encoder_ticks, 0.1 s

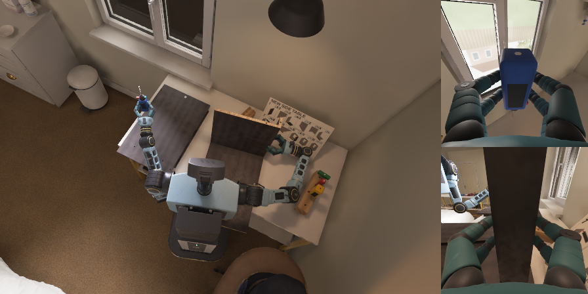R joints 17 53 -8 64 144 -98 -6, 458 -340 907, 15 99 2, 99 -15 2, 59, tips 20 -37 130, 19 38 131, -19 37 131, -19 -38 131. L joints -3 -2 27 124 38 -19 -122, 528 422 1007, 93 25 26, -25 97 -3, 34, tips 18 27 131, 19 -23 129, -19 -24 129, -19 27 132. Torso joints 608. Base. Camera -308 -12 2448, 41 -2 -91, 13 -99 8
2240,2653,1958,2771,3686,932,1980,59,20,-37,130,19,38,131,-19,37,131,-19,-38,131,2008,2022,2351,3464,2476,1833,658,34,18,27,131,19,-23,129,-19,-24,129,-19,27,132,608,0,0,2048

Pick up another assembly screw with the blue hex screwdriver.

2240,2654,1961,2773,3684,932,1988,44,19,3,114,19,-22,96,-19,-22,96,-19,22,96,2015,2017,2351,3465,2469,1826,658,19,18,-14,110,20,28,83,-18,27,84,-18,-29,92,606,0,0,2048
